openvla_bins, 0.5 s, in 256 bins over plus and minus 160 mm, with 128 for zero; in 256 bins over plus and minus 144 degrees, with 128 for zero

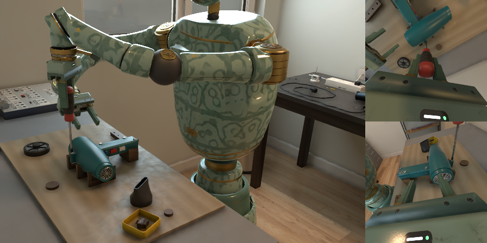R -312 5 1205, 54 68 -49, -78 19 -59, 56. L -322 -56 1029, -5 93 36, -15 35 -92, 29. Base. Camera 586, 4 -93 -37

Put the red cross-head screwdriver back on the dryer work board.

128 128 128 128 128 128 130 128 122 126 128 125 127 3 128 128 128
